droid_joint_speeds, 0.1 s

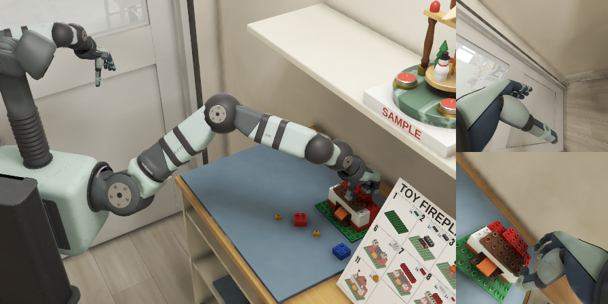R joints 149 39 -89 71 -53 -16 6, 278 -741 114, 1 1 -100, 70 -72 0, 24, tips 13 14 91, 13 64 91, 5 37 58, -8 34 53. L joints 155 10 53 93 57 -26 -8, 516 60 234, 0 0 -100, -100 0 0, 81, tips 13 10 103, 18 -89 104, 3 -89 105, -11 -90 102. Torso joints 648. Base. Camera -806 -761 1063, 75 25 -61, 28 -96 -5

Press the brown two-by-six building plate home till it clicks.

[0.00, -0.02, -0.01, 0.04, 0.00, 0.01, -0.01, 0.71, 0.000, 0.000, 0.000, 0.000, 0.000, 0.000, 0.000, 0.000, 0.000, 0.000, 0.000, 0.000, 0.00, 0.01, 0.00, 0.01, 0.00, 0.00, 0.00, 0.00, 0.000, 0.000, 0.000, 0.000, 0.000, 0.000, 0.000, 0.000, 0.000, 0.000, 0.000, 0.000, 0.000, 0.000, 0.000, 0.00]
